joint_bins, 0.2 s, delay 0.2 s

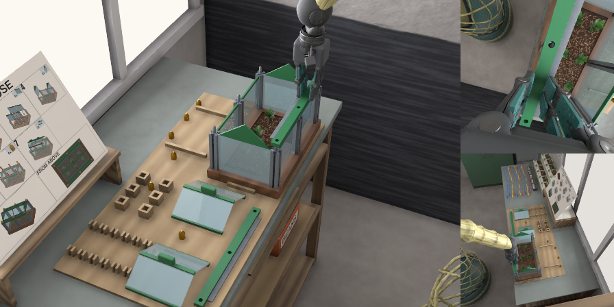R joints 166 31 -28 130 -42 -29 -62, 463 -516 200, 0 1 -100, 90 -44 -1, 21. Torso joints 635. Camera 701 896 1188, -2 -76 -65, -100 3 -1

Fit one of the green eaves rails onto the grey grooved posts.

126 128 128 128 127 130 128 0 128
